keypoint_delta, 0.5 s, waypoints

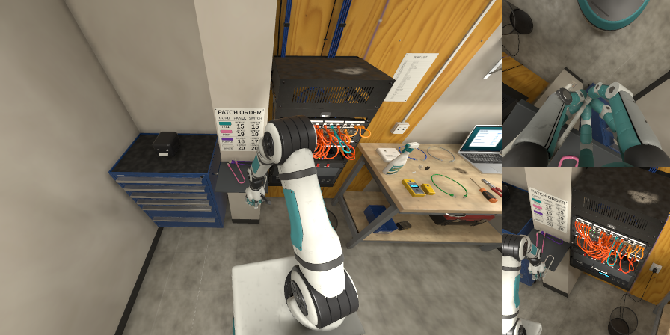R 23 836 515, 0 100 0, -97 0 23, 9, tips 0 -12 148, 18 -6 145, 8 12 146, -7 9 142, -13 -5 142. Base. Camera 1813, 0 73 69, 100 0 0

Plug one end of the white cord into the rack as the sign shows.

R495460504501495543519495543t500509495i491503495m498498498r506493495l502501499 B500500500
